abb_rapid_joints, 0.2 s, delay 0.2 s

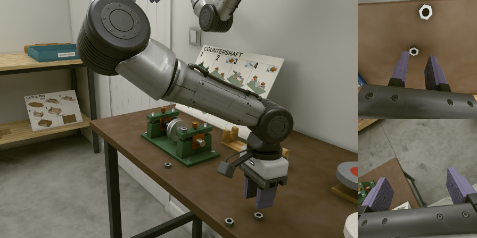R joints 35 1 8 94 48 -108 127, 593 -162 454, 25 72 -64, 94 -34 -1, 94. L joints -34 26 -92 84 -39 -65 8, -282 113 52, 0 0 -100, 97 -23 0, 31. Torso joints 753. Base. Camera -651 594 437, 76 -55 -34, -58 -81 2
T_ROB_R: MoveAbsJ [35.3,0.8,7.7,94.4,47.8,-108.2,127.5], vmax, fine, tool0;
T_ROB_R: g_MoveTo 94.0;
T_ROB_L: MoveAbsJ [-34.3,26.2,-92.3,84.0,-39.4,-65.4,8.1], vmax, fine, tool0;
T_ROB_L: g_MoveTo 31.1;
Set_torso [752.8];
Set_base [0.0,0.0,0.0];

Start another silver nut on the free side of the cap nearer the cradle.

T_ROB_L: MoveAbsJ [-35.3,25.9,-91.7,82.9,-40.5,-64.7,11.7], vmax, fine, tool0;
Set_base [0.1,0.0,0.0];
